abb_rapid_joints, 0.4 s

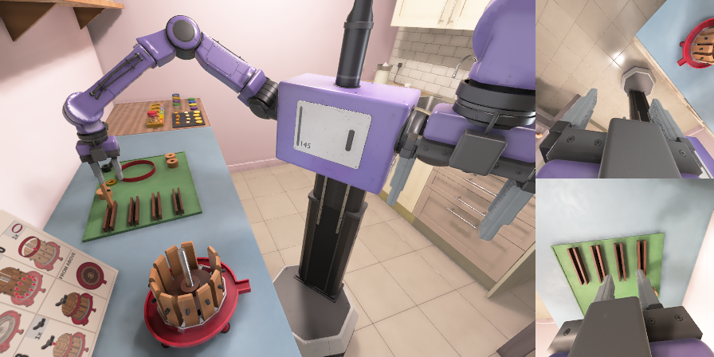R joints 149 42 -11 83 -14 -68 -60, 485 -538 1046, 0 0 -100, 89 -45 0, 41. L joints 152 61 60 113 -8 -130 96, 389 260 1267, 0 0 -100, 0 -100 0, 94. Torso joints 829. Base. Camera 710 216 1468, -68 -48 -56, -59 81 2
T_ROB_R: MoveAbsJ [149.0,41.9,-11.2,82.9,-14.2,-68.1,-60.0], vmax, fine, tool0;
T_ROB_R: g_MoveTo 40.5;
T_ROB_L: MoveAbsJ [152.2,60.9,60.1,113.5,-7.5,-129.6,95.9], vmax, fine, tool0;
T_ROB_L: g_MoveTo 94.0;
Set_torso [829.0];
Set_base [0.0,0.0,0.0];

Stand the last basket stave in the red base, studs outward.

T_ROB_R: MoveAbsJ [135.8,49.5,-6.8,59.6,-8.4,-77.4,-66.9], vmax, fine, tool0;
T_ROB_L: MoveAbsJ [152.2,60.9,60.1,113.5,-7.5,-129.7,95.9], vmax, fine, tool0;
Set_base [0.2,0.0,0.0];
